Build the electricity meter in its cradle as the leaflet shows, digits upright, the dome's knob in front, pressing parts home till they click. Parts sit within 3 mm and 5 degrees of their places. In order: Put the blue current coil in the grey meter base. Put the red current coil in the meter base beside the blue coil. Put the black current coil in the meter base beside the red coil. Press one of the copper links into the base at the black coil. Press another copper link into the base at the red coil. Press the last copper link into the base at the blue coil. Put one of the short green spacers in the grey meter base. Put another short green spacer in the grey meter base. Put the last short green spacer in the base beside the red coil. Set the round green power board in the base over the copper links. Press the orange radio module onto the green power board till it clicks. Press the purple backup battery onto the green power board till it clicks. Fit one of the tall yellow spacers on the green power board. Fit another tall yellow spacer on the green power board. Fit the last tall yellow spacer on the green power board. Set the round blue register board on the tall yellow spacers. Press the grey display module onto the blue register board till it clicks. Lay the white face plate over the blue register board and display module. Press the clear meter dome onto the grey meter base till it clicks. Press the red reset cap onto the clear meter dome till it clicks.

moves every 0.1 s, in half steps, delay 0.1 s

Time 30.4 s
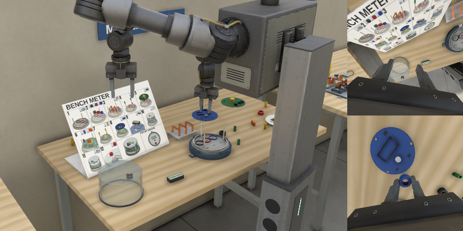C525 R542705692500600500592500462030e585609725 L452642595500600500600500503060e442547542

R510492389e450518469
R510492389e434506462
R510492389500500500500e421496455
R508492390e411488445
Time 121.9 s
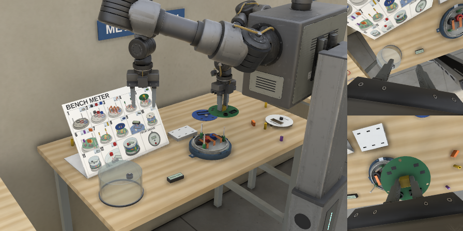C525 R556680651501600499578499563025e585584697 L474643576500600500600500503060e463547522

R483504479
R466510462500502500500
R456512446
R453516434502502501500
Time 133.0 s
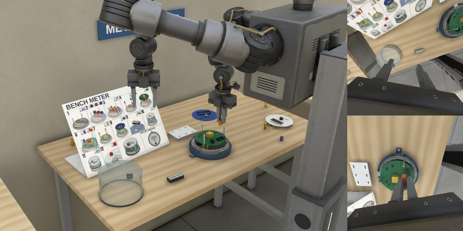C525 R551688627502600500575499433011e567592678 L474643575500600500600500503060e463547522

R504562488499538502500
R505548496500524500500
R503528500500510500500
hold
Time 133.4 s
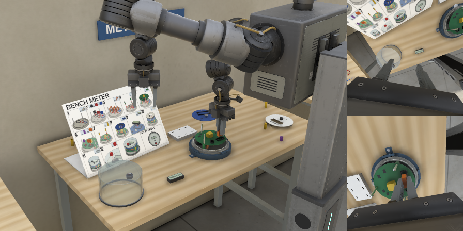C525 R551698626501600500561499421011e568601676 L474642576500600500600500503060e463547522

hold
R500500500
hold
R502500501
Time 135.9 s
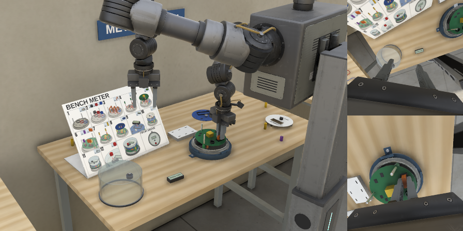C525 R551702626500600501560500420015e569604676 L474643575500600500600500503060e463547522

hold
R501496498
R500488497
R501478498
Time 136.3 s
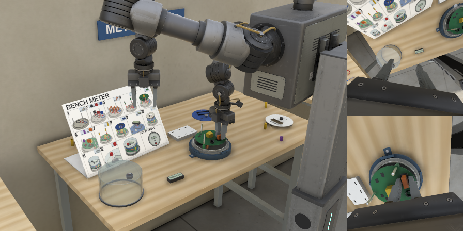C525 R552701626501600500560500420021e569603677 L474642575500600500600500503060e463547522

R509470492500498500500
R521468483500496500500
R539478475500488500500e489486491
R561494473500478500509
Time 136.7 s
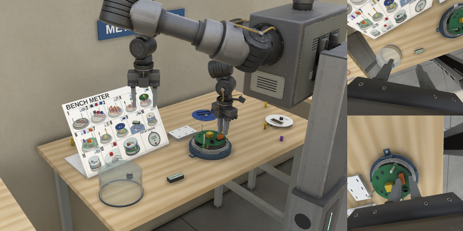C525 R556695623500600500564500423021e568600676 L474643575500600500600500503060e463547522

R580510491501464498500
R590516514500454500500
R597518534500448500500
R599516545498446499500
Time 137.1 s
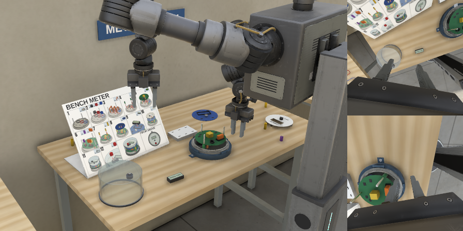C525 R574698624500600500584500446030e572604680 L474643575500600500600500503060e463547522

R602518548498442499500
R600518547500442500500e562524550
R599516545501442498500e574530551
R599516545501444498500e605544560
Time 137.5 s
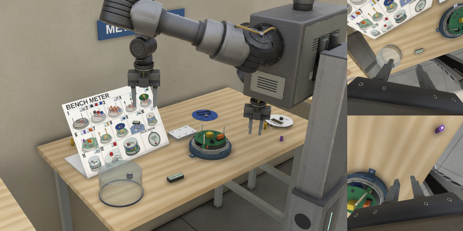C525 R595701634501600500599500485030e586609691 L474643575500600500600500503060e463547521

R599516548500442500500e631544565
R599518548500442500500e647534562
R594516544500446500500e673530554
R585514540500450500500
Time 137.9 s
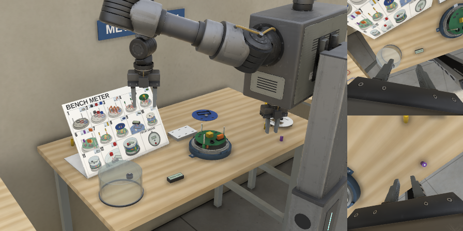C525 R615705644501600500597499526030e618618704 L474642576500600500600500503060e463547521

R564510531502462501500
R541508522502474501500
R520504510500486500500
hold
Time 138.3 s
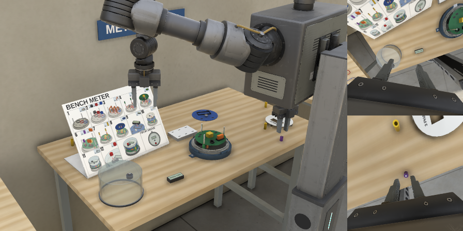C525 R626707649500600501589499545030e641617708 L474642575500600500600500503060e463547522

hold
hold
R501510498
R501522498499500502500
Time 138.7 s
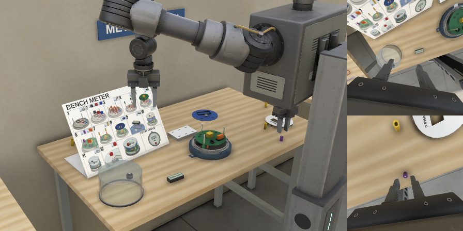C525 R625707649500600501589499546030e642618708 L474643575500600500600500503060e463547522

R500534500
R502538501
R500532500
R498522499
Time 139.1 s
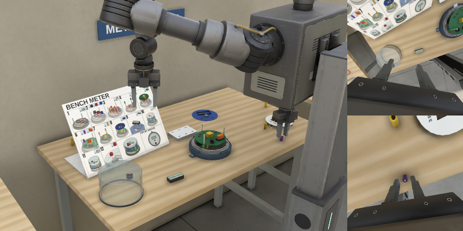C525 R626715649500600500589500546030e649621706 L474642575500600500600500503060e463547522

hold
R500502500
hold
R500500500500500500470
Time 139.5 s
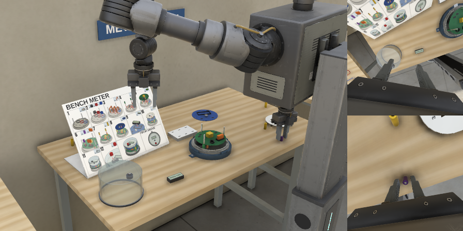C525 R625716649500600500589500546030e650622705 L474643575500600500600500503060e463547522

hold
R500500500
hold
hold
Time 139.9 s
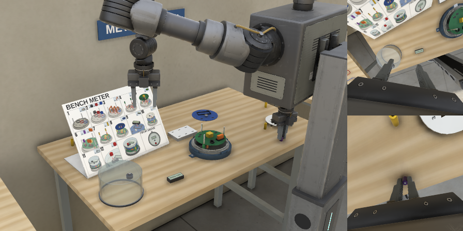C525 R625716649500600500589500546013e649622705 L474643575500600500600500503060e463547522

hold
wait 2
R500490500
R498478499
R483464492
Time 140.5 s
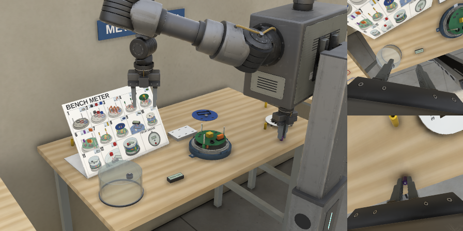C525 R625714649500600500589500546013e648621706 L474642575500600500600500503060e463547522

R465454486
R440450479
R419452474e319478483
R406454468e313466468
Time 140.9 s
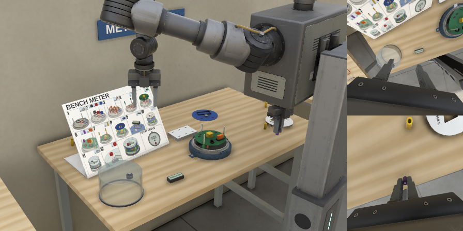C525 R614704645499600500589501545013e622618705 L474642575500600500600500503060e463547522

R403454466e324446456
R401454465e344432451
R403456466e375430452
R401456465e402436453
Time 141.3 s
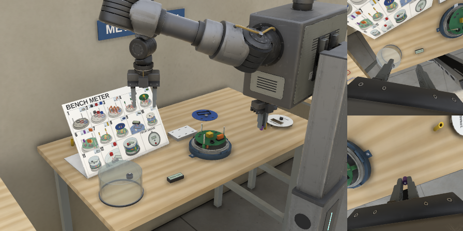C525 R593694638500600500589500546013e589605695 L474643575500600500600500503060e463547522

R400458463e423444456
R398466462e426438451
R398474462e432436448
R398486462e446458452
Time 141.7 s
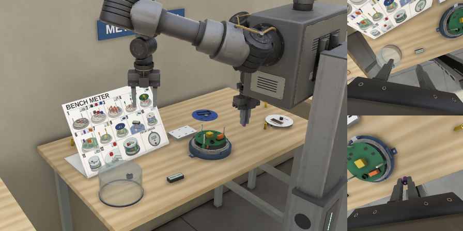C525 R572687630500600500589500545013e573592685 L474643575500600500600500503060e463547522

R396498461e456482452
R399516461
R407530464
R420540469e478538456
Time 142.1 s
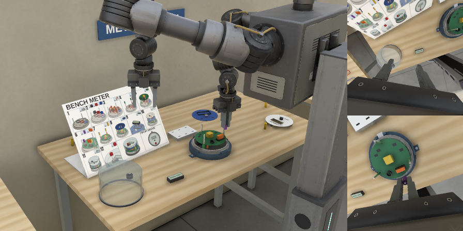C525 R551690622500600500589500545013e564592674 L474643575500600500600500503060e463547522

R441542478e488542466
R467534487
R488522496
R498510499
